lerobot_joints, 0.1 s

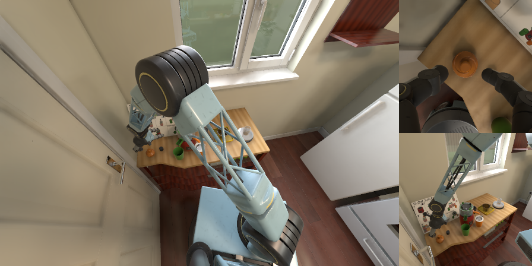R joints -58 42 5 103 -12 18 100, 417 662 140, 15 26 -95, 88 -48 0, 49, tips 0 -38 176, 30 125 157, 0 35 178, -30 125 157. Torso joints 537. Camera 12 217 919, 59 10 -80, 17 -99 0
{"j1.pos": -57.6, "j2.pos": 42.4, "j3.pos": 5.4, "j4.pos": 102.6, "j5.pos": -12.1, "j6.pos": 17.9, "j7.pos": 100.4, "grip.pos": 32, "thumb_x.pos": 0.0, "thumb_y.pos": -37.8, "thumb_z.pos": 175.8, "index_x.pos": 30.3, "index_y.pos": 124.9, "index_z.pos": 156.7, "middle_x.pos": 0.0, "middle_y.pos": 34.8, "middle_z.pos": 177.8, "ring_x.pos": -30.3, "ring_y.pos": 125.1, "ring_z.pos": 156.7, "t1.pos": 536.9}

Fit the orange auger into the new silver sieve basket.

{"j1.pos": -58.8, "j2.pos": 44.1, "j3.pos": 3.9, "j4.pos": 104.2, "j5.pos": -13.3, "j6.pos": 12.2, "j7.pos": 99.9, "grip.pos": 32, "thumb_x.pos": 0.0, "thumb_y.pos": -37.1, "thumb_z.pos": 175.7, "index_x.pos": 30.3, "index_y.pos": 125.1, "index_z.pos": 156.5, "middle_x.pos": 0.0, "middle_y.pos": 34.5, "middle_z.pos": 178.0, "ring_x.pos": -30.3, "ring_y.pos": 125.0, "ring_z.pos": 156.9, "t1.pos": 537.0}
